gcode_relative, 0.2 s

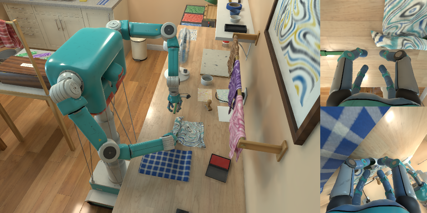R 453 -66 943, -1 71 -71, 0 71 71, 26, tips 0 -20 123, 20 0 123, 0 20 123, -20 0 123. L 436 148 987, 9 0 -100, 72 -69 7, 40, tips 0 26 123, 27 0 123, 0 -27 123, -27 0 123. Base. Camera 582 -909 2011, -16 71 -69, 98 22 -1

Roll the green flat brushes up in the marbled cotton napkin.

T1 G91 G1 X0.6 Y6.9 Z-0.9 A0.0 B0.0 C0.0 S26.7
T2 G91 G1 X0.0 Y0.0 Z0.0 A0.0 B0.0 C0.0 S39.9
